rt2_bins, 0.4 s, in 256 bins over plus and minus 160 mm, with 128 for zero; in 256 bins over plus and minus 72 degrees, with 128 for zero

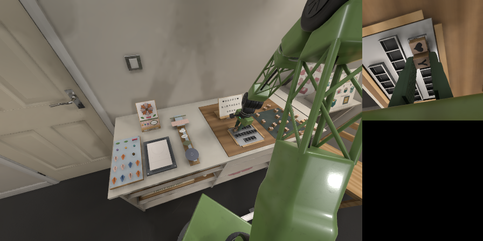R 675 182 33, 0 0 -100, 67 74 0, 23. Base. Camera 8 237 687, 59 36 -73, 52 -85 0

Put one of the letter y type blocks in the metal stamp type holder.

0 128 128 120 128 128 128 255 128 128 128
